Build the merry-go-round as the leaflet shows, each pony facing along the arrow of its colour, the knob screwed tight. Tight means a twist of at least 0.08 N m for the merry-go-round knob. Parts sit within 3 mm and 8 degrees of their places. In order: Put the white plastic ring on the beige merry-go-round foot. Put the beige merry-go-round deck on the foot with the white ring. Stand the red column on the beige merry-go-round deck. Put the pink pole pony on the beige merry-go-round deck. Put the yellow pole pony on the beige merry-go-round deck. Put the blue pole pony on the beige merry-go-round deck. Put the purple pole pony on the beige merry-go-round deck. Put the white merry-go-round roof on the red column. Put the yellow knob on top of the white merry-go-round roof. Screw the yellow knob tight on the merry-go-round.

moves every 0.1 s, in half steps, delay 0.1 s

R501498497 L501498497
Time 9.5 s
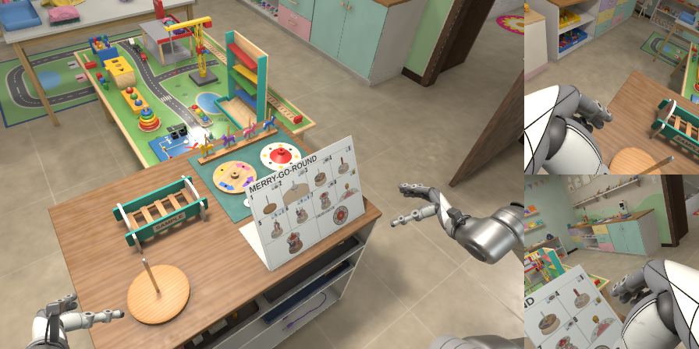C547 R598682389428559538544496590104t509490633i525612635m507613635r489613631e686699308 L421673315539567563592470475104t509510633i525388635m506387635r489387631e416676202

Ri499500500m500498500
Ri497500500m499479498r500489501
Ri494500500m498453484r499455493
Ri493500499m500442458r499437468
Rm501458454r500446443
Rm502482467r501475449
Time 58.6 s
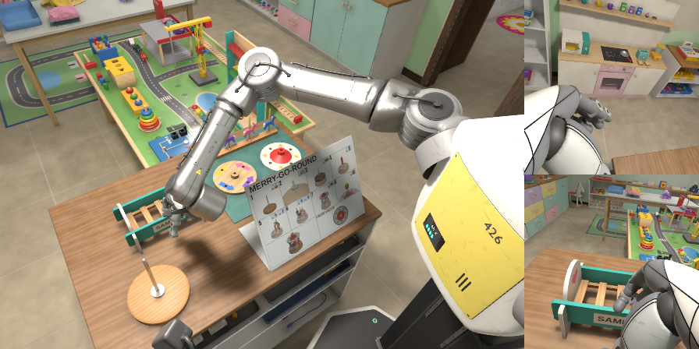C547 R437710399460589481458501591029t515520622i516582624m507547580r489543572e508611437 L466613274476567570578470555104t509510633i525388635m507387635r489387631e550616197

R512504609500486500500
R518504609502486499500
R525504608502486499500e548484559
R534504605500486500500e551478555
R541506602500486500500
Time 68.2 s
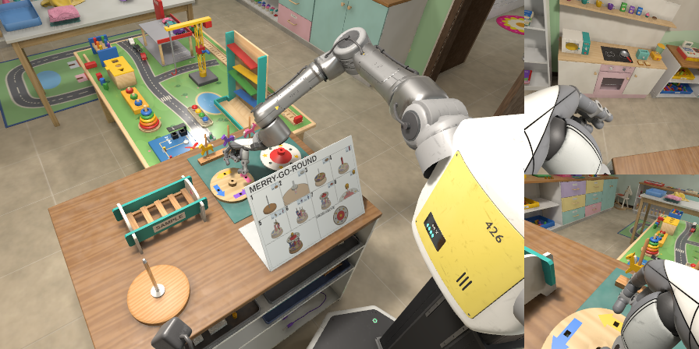C547 R482731466471591469428501569029t515519622i516582623m507547580r489543571e574624483 L466613274476567570578470555104t509510633i525388635m507387635r489387631e550616198

R507532506e516546496
R504516500e507528497
Re499510498
hold
hold
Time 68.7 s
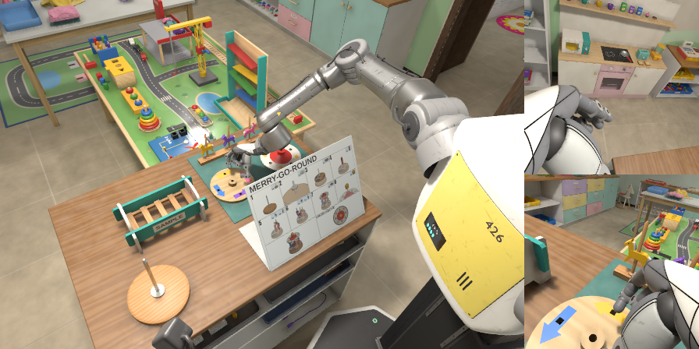C547 R483736466471591469428500569029t514519622i516582623m507547580r489543571e576630483 L466613274476567570578470555104t509510633i525388635m507387635r489387631e550615198

R497508493
R491520487
R487530483e493548488
R487534483e499556485
R493532488e497548486
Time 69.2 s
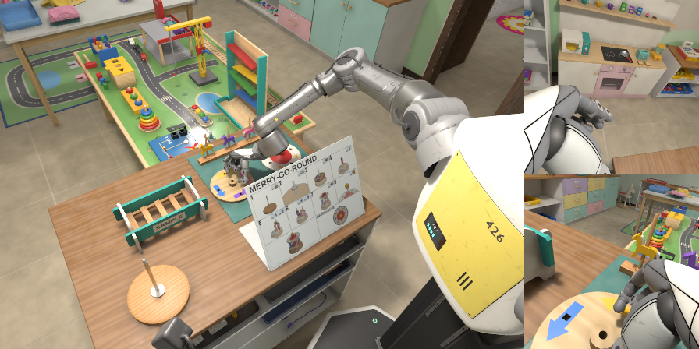C547 R480742464471591469428501569029t514519622i516582623m507547580r489543571e575639480 L466613274476567570578470555104t509510633i525388635m507387635r489387631e550615198

R496524491e494532490
R498512494e495518493
Re497508497
hold
Rt500503500i500499500
Rt501506500i501495500
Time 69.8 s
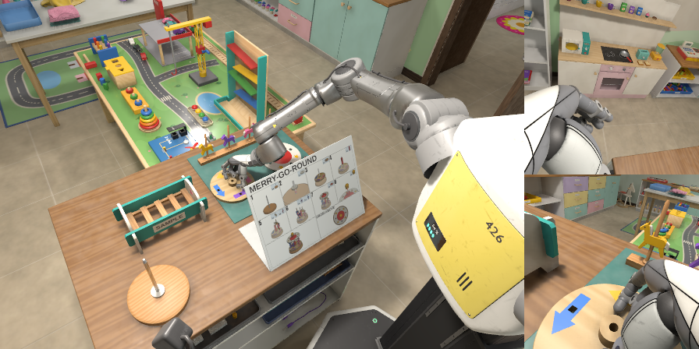C547 R479746462471591469428500569029t515519622i516582623m507547580r489543571e575643479 L466613274476567570578470555104t509510633i525388635m507387635r489387631e550616198

hold
Rt501504500i501495500
R504496499t500504500i500495500
Rt501504500
Rt501505500i500496500
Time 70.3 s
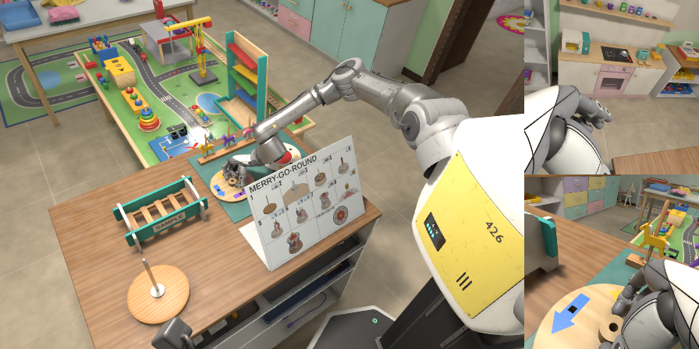C547 R479746463471591469428500569018t516526622i517575623m507547580r489543571e575643479 L466613274476567570578470555104t509510633i525388635m507387635r489387631e550616198

Rt500500499i500495501
Rt500499500
Rt500501500i500499500
Rt501507499i501495497m500500498r500500499
Rt501513497i502490495m500500496r500500497
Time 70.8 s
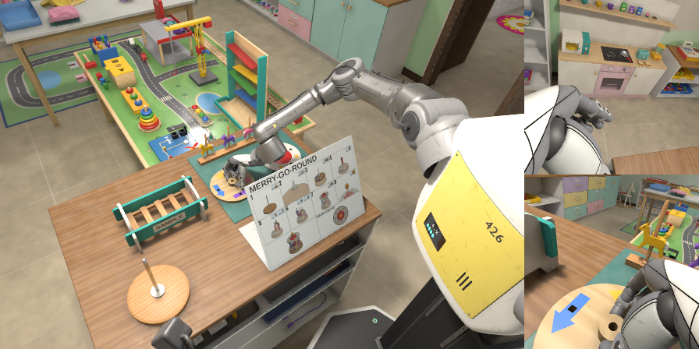C547 R479746463471591469428500569014t516529622i518571624m507547579r489543570e575643479 L466613274476567570578470555104t509510633i525388635m507387635r489387631e550616198

Rt501515496i502487494
Rt501513496m500500497r500500497
Rt501514496i502487495m500500497r500500497
Rt501514496m500500497r500500497
Rt501514496m500500497r500500497
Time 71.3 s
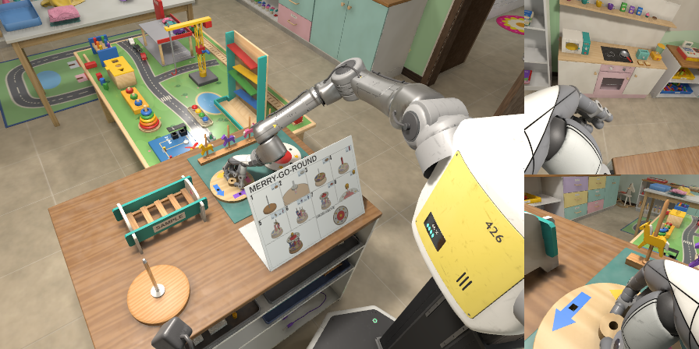C547 R479746463471591469428500569012t516530622i518571623m507547574r489543566e575643479 L466613274476567570578470555104t509510633i525388635m507387635r489387631e550616198

Rt501513496m500500497r500501497
Rt501513496m500500497r500501497
Rt501513496m500500497
R502486499t501513496m500501497r500501498
R502476499t501513496
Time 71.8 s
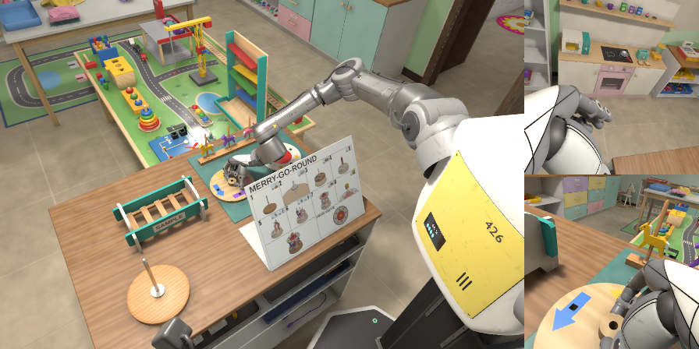C547 R479745463471590469428500569012t516530622i518571623m507547570r489544562e575642479 L466613274476567570578470555104t509510633i525388635m507387635r489387631e550616198

R502472499t501513496m500501498r500501499
R503474497t501513496m500501499r500502499
R504482499t501513496
R504492499500498500500t500513496
Rt500513496
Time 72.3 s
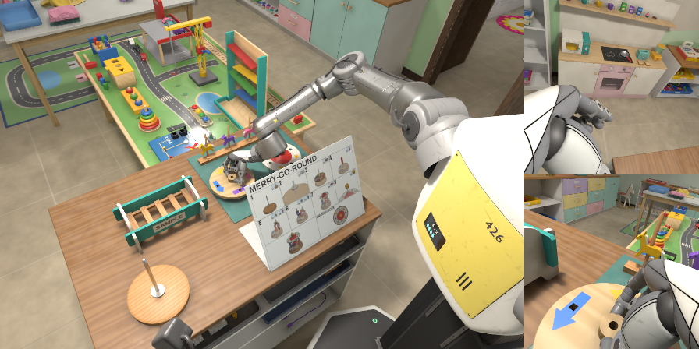C547 R479741463471591469427500569013t516530622i518571623m507549568r489547560e575639481 L466613274476567570578470555104t509510633i525388635m507387635r489387631e550616198

R501496497t500513496
Rt500513496
Rt500514496
R502484499t500514496
R502464499t500513496
R502440499t500513496
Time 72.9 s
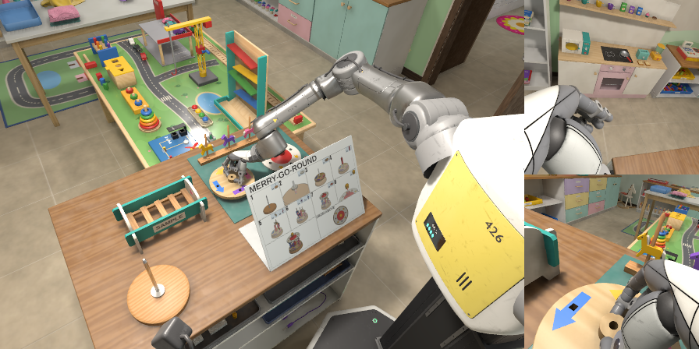C547 R479739463471591469427500569013t516531622i518571623m507549568r489547560e576636481 L466613274476567570578470555104t509510633i525388635m507387635r489387631e550616198

R504422499t500513496
R504410499t500513496
R503408497t500513496
R500408489t500513496
R495410481500502500500t500513496
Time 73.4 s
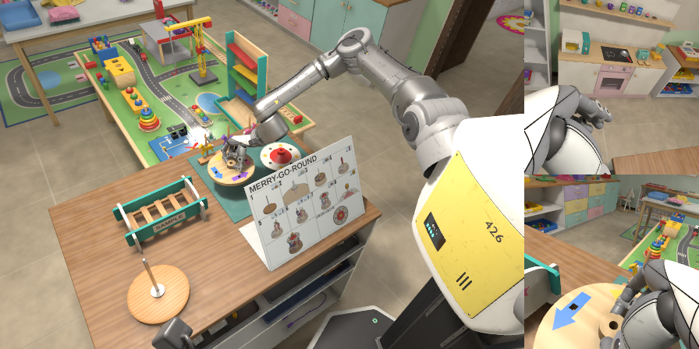C547 R479718462471591469427500569013t516530622i518571623m507549568r489547560e576616484 L466613274476567570578470555104t509510633i525388635m507387635r489387631e550616198

R487416460500506500500t500513496
R477430436500508500500t500513496
R468448418499510498500t500513496
R464466407499512498500t500513496
R462474401500512500500t500513496
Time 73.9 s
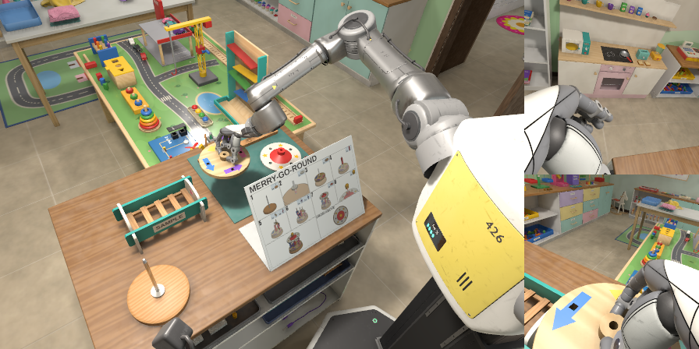C547 R473700447469591472433500574013t516531622i518571623m507549568r489547560e570615483 L466613274476567570578470555104t509510633i525388635m507387635r489387631e550616198

R461478399501512502500t500513496
R459478398501512502500t500513496
R459478398500512500500t500513496
R459480400500512500500t500514496
R459482400500512500500t500514496
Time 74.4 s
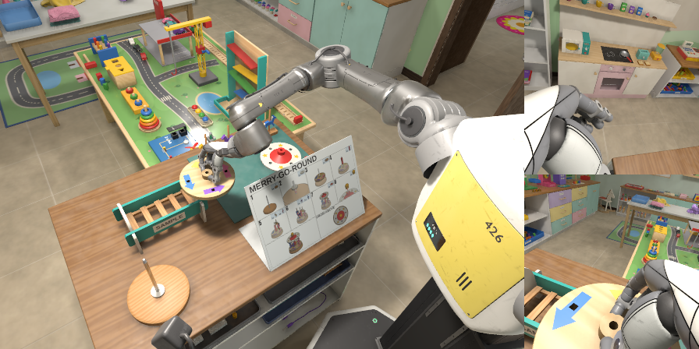C547 R460695418466591476443500582013t516531622i518571623m507549568r489547560e552637473 L466613274476567570578470555104t509510633i525388635m507387635r489387631e550615198

R459482400500512500500t500513496
R457482399501510502500t500513496
R457484399503510501500t500513496
R457486401502512499500t500513496e405508410
R457486401500512500500t500513496e403476411
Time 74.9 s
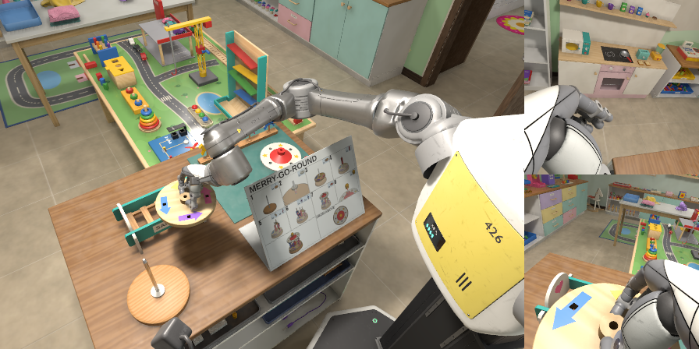C547 R448692391463591480452500588013t516531622i518571623m507549568r489547560e528647451 L466613274476567570578470555104t509510633i525388635m507387635r489387631e550615198

R456484401500510500500t500513496e406460407
R456486401500510500500t500513496e412456401
R457486405502510499500t500513496e419448396
R458488409502510499500t500513496e429444394
R460490413500510500500t500514496e442448394
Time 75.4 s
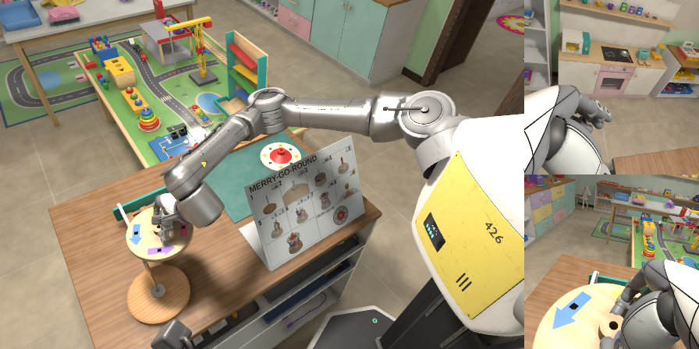C547 R437689367462591485460499592013t516531622i518571623m507549568r489547560e505634425 L466613274476567570578470555104t509510633i525388635m507387635r489387631e550615197

R470500432500508500500t500514496e459460411
R484516463t500513496e476474443
R496520489t500513496e489488472
R503510501498500501500t500513496
Rt500514496
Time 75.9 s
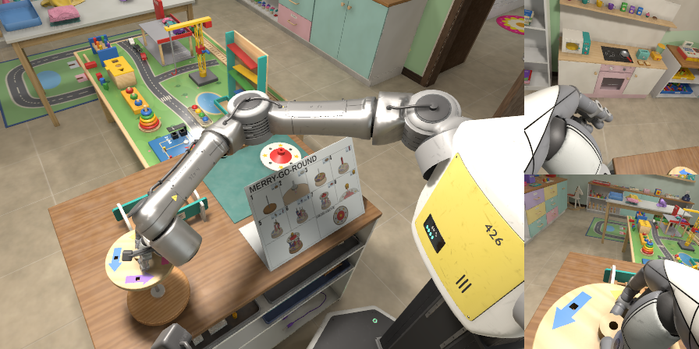C547 R430693355461591487465498594013t516531622i518571623m507549568r489547560e500628411 L466613273476567570578470555104t509510633i525388635m507387635r489387631e550615197

Rt500514496
Rt500514496
Rt500513495
Rt499513495
R501498504t499513496
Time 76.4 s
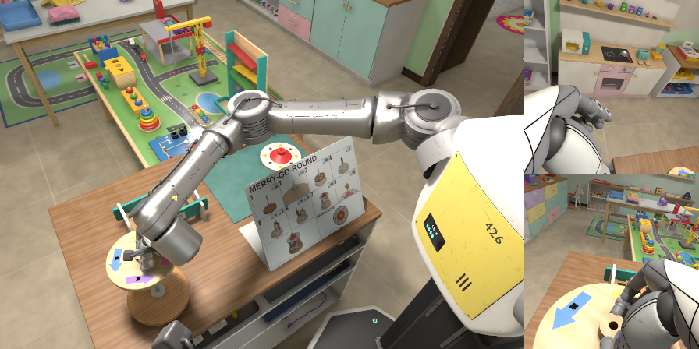C547 R431693355461591486465499594013t516531622i518571623m507549568r489547560e500628412 L466613273476567570578470555104t509510633i525388635m507387635r489387631e550615197

Rt499513496
Rt499513496
Rt499514496
Rt499514496
Rt499514496
R505500502501500502500t499514495
R506502504503500501500t499514495
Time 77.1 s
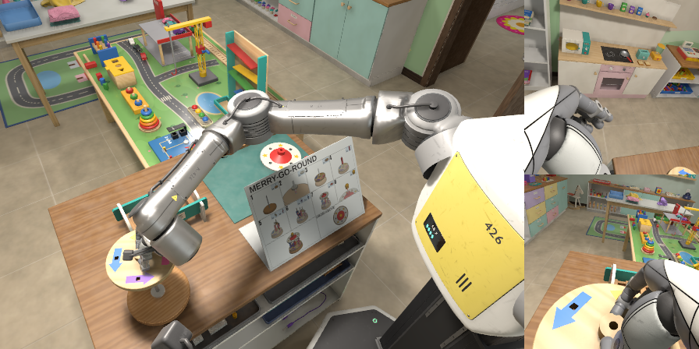C547 R431693355461591487465499594013t516531622i518571623m507549568r489547560e500628412 L466613274476567570578470555104t509510633i525388635m507387635r489387631e550615197

R505504502t499514495
R503506501t499513496
R503510501t499513496
R503510501t499514496
R503508501t499514496
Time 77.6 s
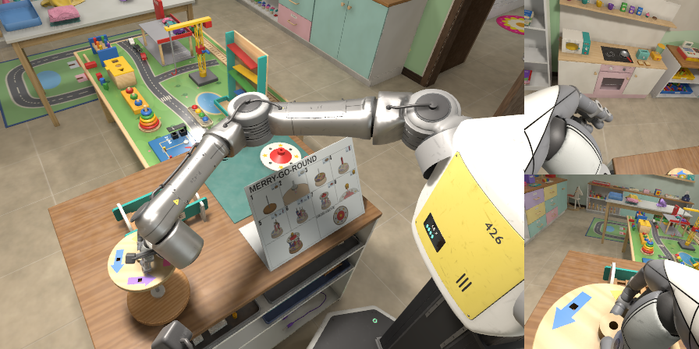C547 R431696355461591488465498594013t516531622i518571623m507549568r489547560e500629411 L466613274476567570578470555104t509510633i525388635m507387635r489387631e550615197

R503506501t499514496
R503508501t499514496
R503506501t499514495
Rt499514495
Rt499514495
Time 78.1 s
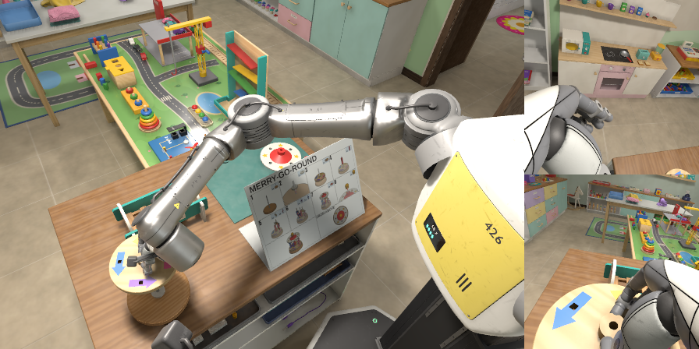C547 R431698355461591488465498594013t516531622i518571623m507549568r489547560e500631411 L466613274476567570578470555104t509510633i525388635m507387635r489387631e550615197

Rt499514496
Rt499514496
R503504501t499514496
R503522501t499514496
R505542502t499514495
R505554502t499514495
R503556501t499514495
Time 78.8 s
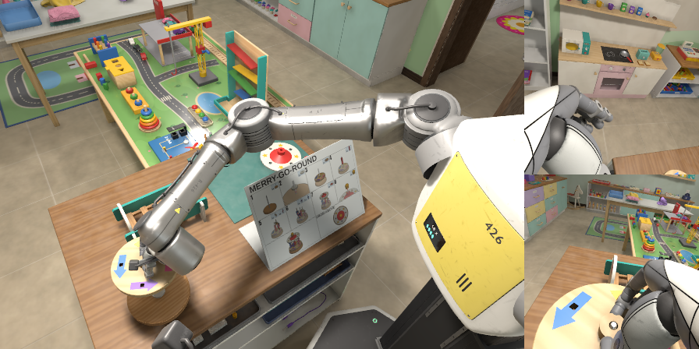C547 R431705356461591488465498594013t516531622i518571623m507549568r489547560e501635409 L466613274476567570578470555104t509510633i525388635m507387635r489387631e550615197

R503558501t499514496
R503558503t499513496
R504558500t499514496e503522473
R504558500t499514496e501520470
R503558501t499514496e504528471
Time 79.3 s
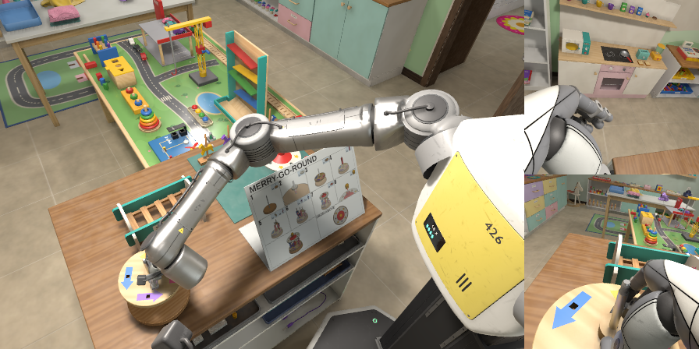C547 R431724355461591488465498594013t516531622i518571623m507549568r489547560e502642404 L466613274476567570578470555104t509510633i525388635m507387635r489387631e550615197

R503558503t499513495e503526469
R504552500t499514495e502518465
R503544501t499514495
R503534501t499514496
R505522502t499509498i501492498
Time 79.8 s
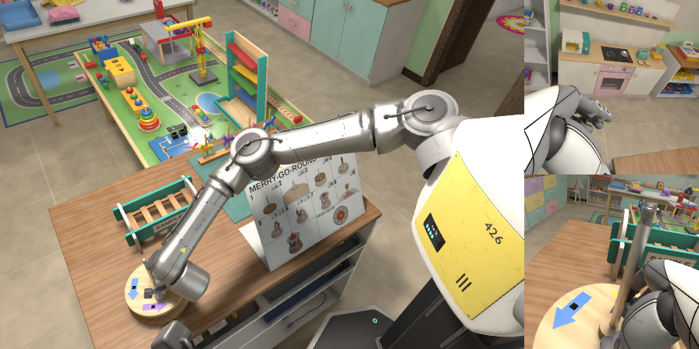C547 R431737356461591488465498594013t516531621i518571623m507549568r489547560e503648397 L466613274476567570578470555104t509510633i525388635m507387635r489387631e550615197

R505510502t500502500i501498500
Rt500499500i500500499
Ri500501500
Rt500499500
Ri500501500
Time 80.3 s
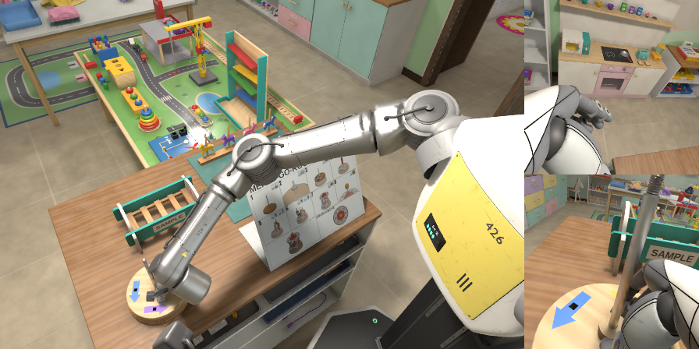C547 R431740356461591488465498594015t516529622i518573624m507549568r489547560e504649397 L466613274476567570578470555104t509510633i525388635m507387635r489387631e550615197

Rt499496500i499503500
Rt499492500i499507499m500499505r500498504
Rt499491500m500499506r500497507
Rt499492500i500503500m500500506r500497507
Rm500500506r500499506
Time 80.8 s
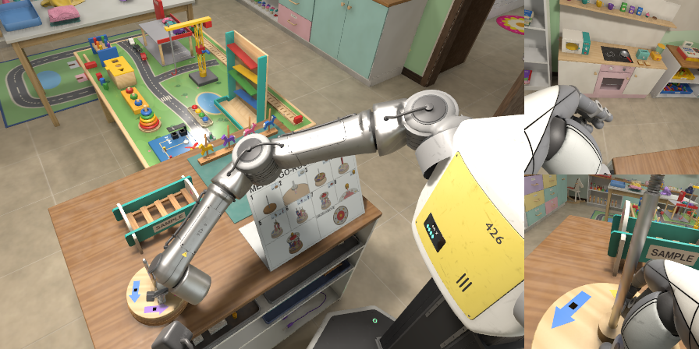C547 R431740356461591488465498594025t515522621i517579623m507548573r489544565e504649397 L466613274476567570578470555104t509510633i525388635m507387635r489387631e550615197

Rm500500506r500500504
Rm500499505r500500503
Rt500498501
Rt500499501
hold
Rt500500502
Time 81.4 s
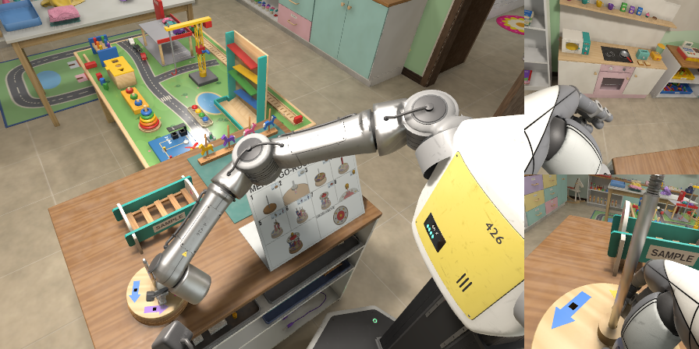C547 R431739356461591487465498594027t515520622i517579624m507547580r489544571e504649397 L466613274476567570578470555104t509510633i525388635m507387635r489387631e550615197

R505494502
R513476506t500500501
R523454510t500501500
R541434516t501502499
R551420521t500500499i499502500
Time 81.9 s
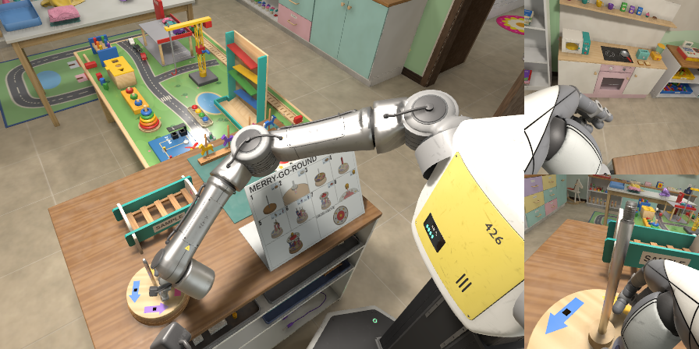C547 R437729358461591487465498594026t515521623i517579624m507547580r489544571e502643405 L466613274476567570578470555104t509510633i525388635m507387635r489387631e550615197

R544408520
R531408525500504500500
R512424549500516500500
R502446577499526498500
R499472597499532498500
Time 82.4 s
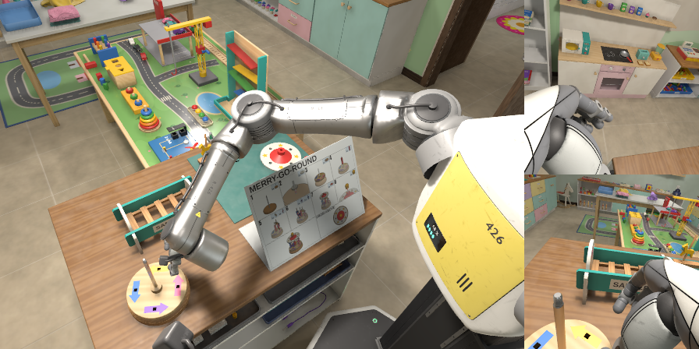C547 R442710369459591491474498597028t515520622i516581624m507547580r489544571e502630419 L466613273476567570578470555104t509510633i525388635m507387635r489387631e550615197

R500490607500536500500
R504498606500538500500
R508498600500538500500
R512498598500536500500
R515498595500536500500
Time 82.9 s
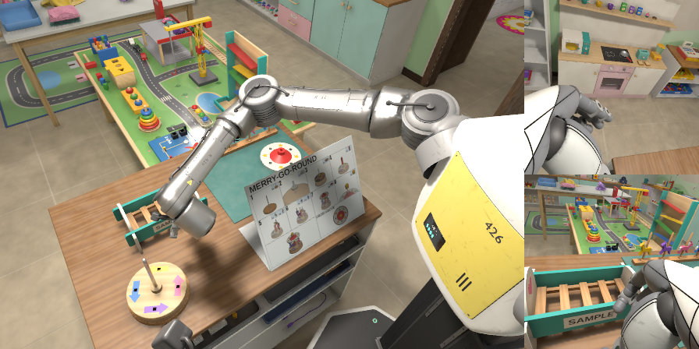C547 R443709400458591506512499599028t515520622i516581624m507547580r489544571e507628432 L466613274476567570578470555104t509510633i525388635m507387635r489387631e550615197

R519498589500538500500
R521498588500538500500
R526500584500536500500
R530500583500536500500
R534500577500536500500
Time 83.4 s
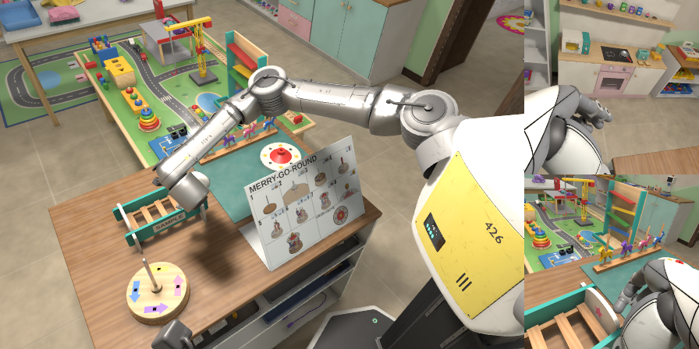C547 R449710422462591518542500591028t515520622i516581624m507547580r489544571e513628441 L466613274476567570578470555104t509510633i525388635m507387635r489387631e550615197

R537500574502536499500
R540500570502538499500
R543500567500538500500
R547502566500536500500e525512527
R550502562500536500500
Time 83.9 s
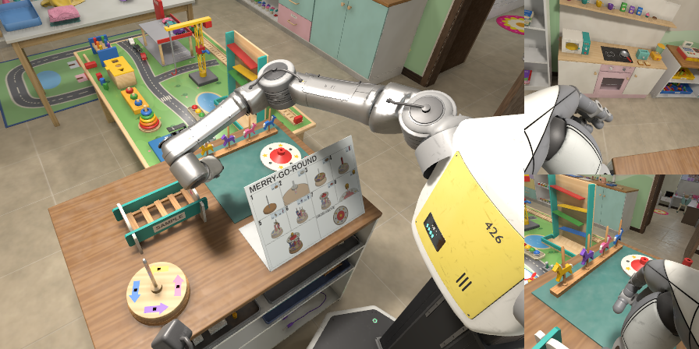C547 R460710441470591530571500571028t515520622i516581624m507547580r489544571e520629450 L466613274476567570578470555104t509510633i525388635m507387635r489387631e550615197

R555502560500536500500
R558502555500536500500
R561502552500538500500
R564502550500538500500
R569502546500536500500
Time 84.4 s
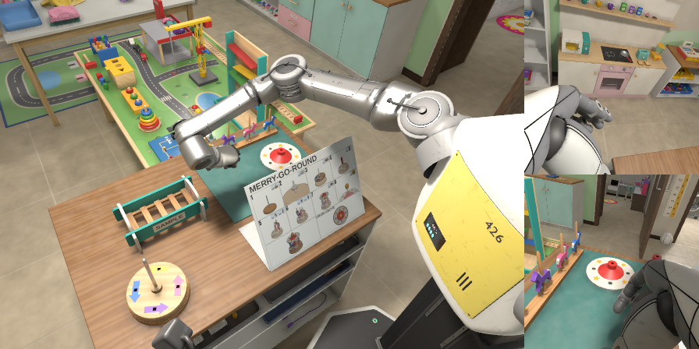C547 R476712457482591538591500542028t515520622i516581624m507547580r489544571e528629459 L466613274476567570578470555104t509510633i525388635m507387635r489387631e550615197

R572502543500536500500
R578504541499536498500
R581504537499536498500
R583504532500536500500
R586504529500538500500
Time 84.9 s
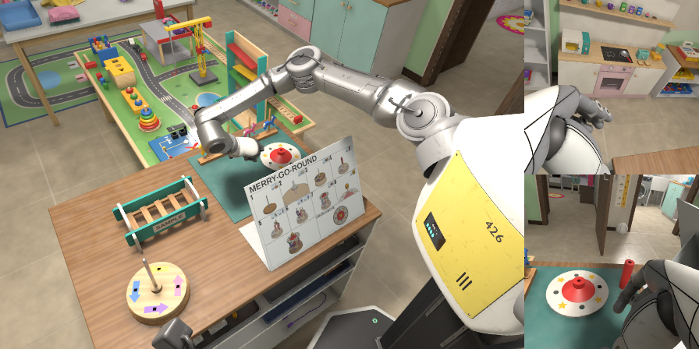C547 R497713468496590542600500510028t515520622i516581624m507547580r489544571e541628469 L466613274476567570578470555104t509510633i525388635m507387635r489387631e550615197

R590504528499538498500
R594504526499536498500
R599506522498536501500
R602506519498538501500
R605506515499538498500
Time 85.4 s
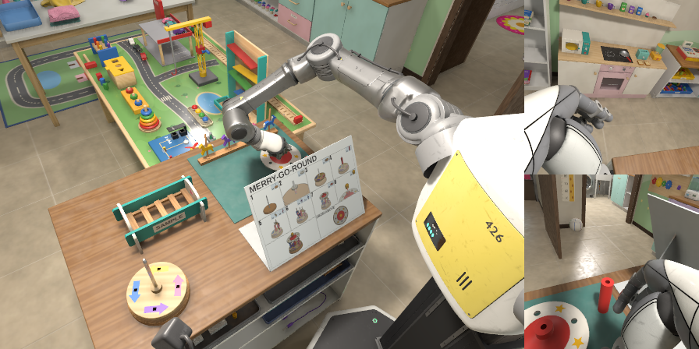C547 R526715476512590541596501471028t515520622i516581624m507547580r489544571e556622478 L466613274476567570578470555104t509510633i525388635m507387635r489387631e550615197

R605506511499534498500
R598512505498532501500
R583520498498526501500
R554528490497514499500
R527528487497506499500
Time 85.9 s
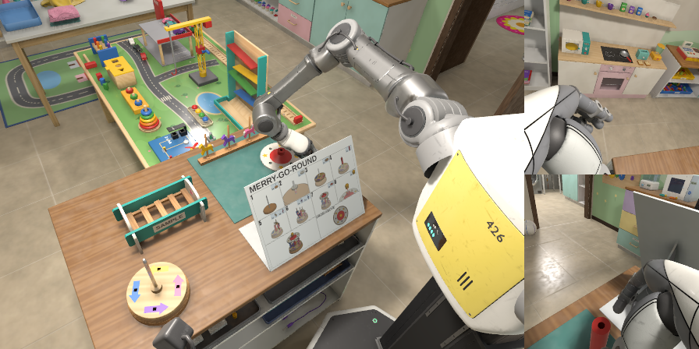C547 R546721476521590537587500451028t515520622i516581624m507547580r489544571e568616482 L466613274476567570578470555104t509510633i525388635m507387635r489387631e550615197

R510516492
hold
hold
hold
hold
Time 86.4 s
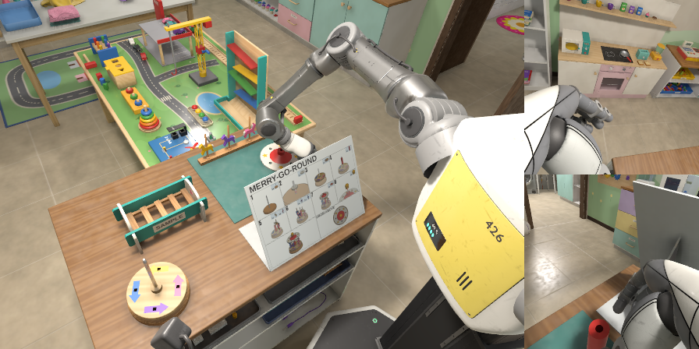C547 R547722476521591537587500451028t515520622i516581624m507547580r489544571e568618482 L466613274476567570578470555104t509510633i525388635m507387635r489387631e550615198

R503498497
hold
hold
R509508501
R515520505
R518532508
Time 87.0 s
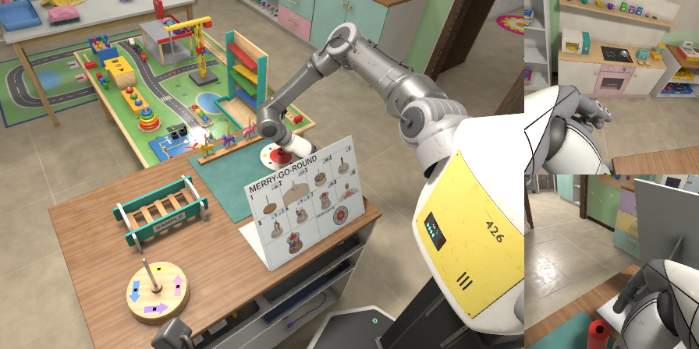C547 R548724476521591537587499451028t515520622i516581624m507547580r489544571e568619482 L466613274476567570578470555104t509510633i525388635m507387635r489387631e550615198

R518538508
R513532506
R508524503
R504512500
hold
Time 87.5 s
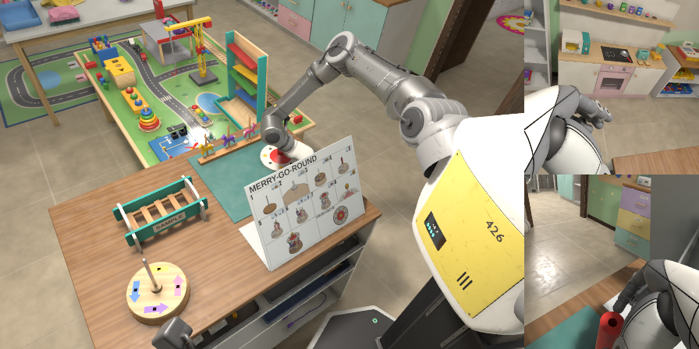C547 R551732478521591537587499451028t515520622i516581624m507547580r489544571e568624481 L466613274476567570578470555104t509510633i525388635m507387635r489387631e550615198

hold
Rt501503500i501496500
Rt501505500i501495500
Ri501495500
Rt501504500i501495500
Rt500504500i500495500
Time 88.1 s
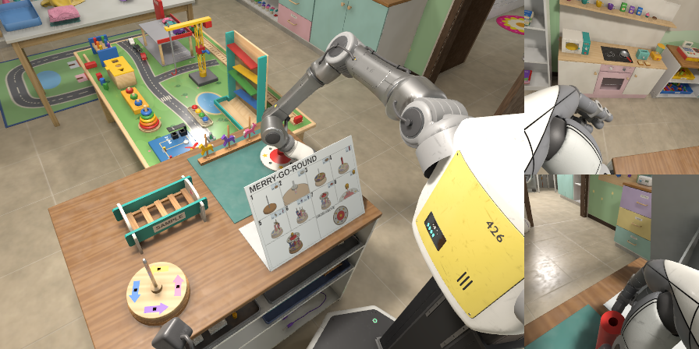C547 R551732478521591537587500451021t515524622i517576624m507547580r489544571e568624482 L466613274476567570578470555104t509510633i525388635m507387635r489387631e550615198

Rt500504500i500495500
Rt501504500i500495500
Rt501504500i501495500
Rt501504500i501495500
Rt500501500i500498499
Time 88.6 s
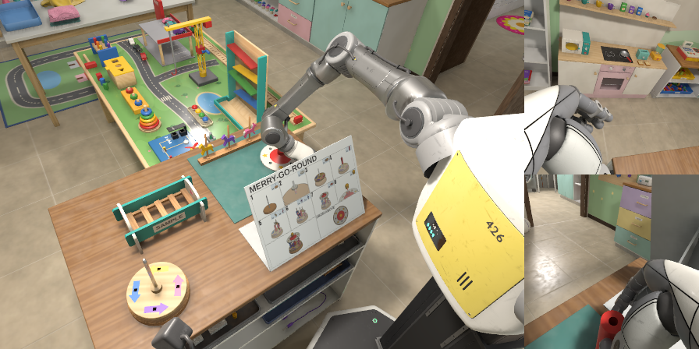C547 R551732478521591537587500451012t516529622i518569624m507547580r489544571e568624482 L466613274476567570578470555104t509510633i525388635m507387635r489387631e550615198

Rt500504499i500495498m500500499r500500499
Rt500508498i501492496m500500496r500500497
Rt501510497i502491496
Rt501511497i502490496m500500496r500500497
Rt501510497m500500497r500500497
